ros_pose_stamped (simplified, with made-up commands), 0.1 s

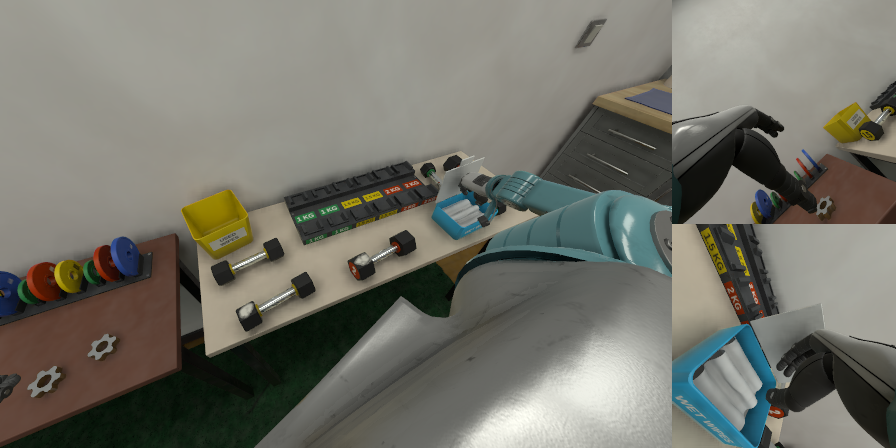R 228 -740 114, -2 -54 -84, 96 -26 14, 31, tips 15 24 124, 21 70 126, 4 70 125. L 422 261 186, 61 -43 -67, -55 38 -74, 96, tips 15 12 123, 21 -106 124, 4 -106 125. Base. Head -43 49. Camera 106 -54 622, 48 -45 -75, -68 -73 0
right_pose: {position: {x: 0.2277, y: -0.7398, z: 0.1140}, orientation: {x: 0.773, y: 0.568, z: -0.176, w: 0.222}}
right_gripper: {position: 0.0310}
right_thumb: {thumb_x: 0.0149, thumb_y: 0.0237, thumb_z: 0.1242}
right_index: {index_x: 0.0210, index_y: 0.0698, index_z: 0.1256}
right_middle: {middle_x: 0.0042, middle_y: 0.0698, middle_z: 0.1252}
left_pose: {position: {x: 0.4216, y: 0.2608, z: 0.1863}, orientation: {x: -0.421, y: 0.810, z: -0.363, w: 0.186}}
left_gripper: {position: 0.0960}
left_thumb: {thumb_x: 0.0151, thumb_y: 0.0119, thumb_z: 0.1231}
left_index: {index_x: 0.0212, index_y: -0.1056, index_z: 0.1243}
left_middle: {middle_x: 0.0041, middle_y: -0.1062, middle_z: 0.1253}
base: {forward: 0.0000, left: 0.0000, turn_left: 0.000}
head: {pan: -0.751, tilt: 0.851}

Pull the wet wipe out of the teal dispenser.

right_pose: {position: {x: 0.2266, y: -0.7416, z: 0.1077}, orientation: {x: 0.772, y: 0.570, z: -0.192, w: 0.207}}
right_gripper: {position: 0.0315}
right_thumb: {thumb_x: 0.0150, thumb_y: 0.0234, thumb_z: 0.1242}
right_index: {index_x: 0.0210, index_y: 0.0701, index_z: 0.1249}
right_middle: {middle_x: 0.0042, middle_y: 0.0698, middle_z: 0.1247}
left_pose: {position: {x: 0.4214, y: 0.2610, z: 0.1862}, orientation: {x: -0.421, y: 0.810, z: -0.363, w: 0.186}}
